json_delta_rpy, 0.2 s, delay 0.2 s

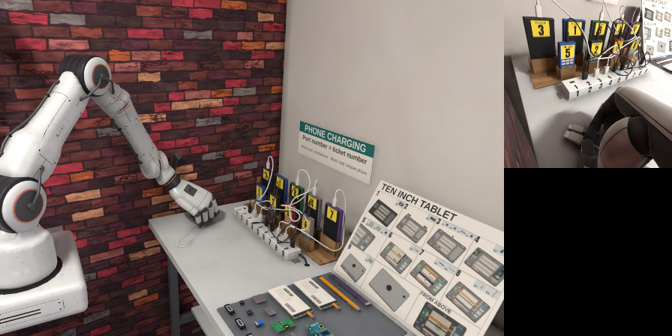R 641 321 2, 29 31 -91, 64 -76 -6, 0, tips 24 57 155, 26 76 157, 9 61 100, -14 57 89, -30 56 80. Base. Camera 134 -944 662, 46 83 -32, 88 -48 3

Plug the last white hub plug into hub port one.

{"arm": {"position": {"x": -0.1, "y": -0.4, "z": 6.1}, "middle": {"middle_x": 0.1, "middle_y": 0.1, "middle_z": -2.5}, "ring": {"ring_x": -0.4, "ring_y": 0.5, "ring_z": -2.6}, "little": {"little_x": 0.2, "little_y": 1.0, "little_z": -3.0}}}
